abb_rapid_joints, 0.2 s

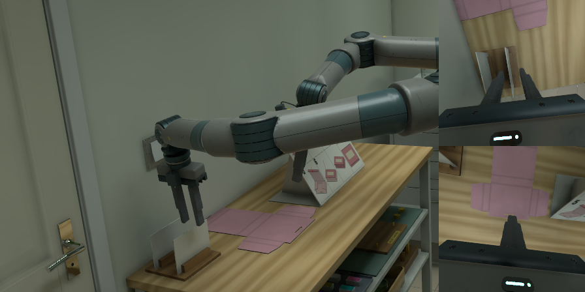R joints 95 2 -101 100 -102 80 -84, 559 117 168, 25 2 -97, 8 -100 0, 0. L joints 86 52 -92 72 97 -81 -68, 694 439 141, 1 -14 -99, -100 -5 0, 40. Torso joints 780. Base. Camera -406 1600 794, 62 -74 -28, -78 -62 -11
T_ROB_R: MoveAbsJ [94.9,1.9,-101.0,100.2,-102.2,79.6,-84.4], vmax, fine, tool0;
T_ROB_R: g_MoveTo 0.0;
T_ROB_L: MoveAbsJ [86.2,51.9,-92.4,71.7,96.8,-80.7,-68.2], vmax, fine, tool0;
T_ROB_L: g_MoveTo 40.4;
Set_torso [780.3];
Set_base [0.0,0.0,0.0];

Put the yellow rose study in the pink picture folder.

T_ROB_R: MoveAbsJ [89.4,0.4,-106.6,98.3,-112.1,75.3,-82.7], vmax, fine, tool0;
T_ROB_R: g_MoveTo 0.3;
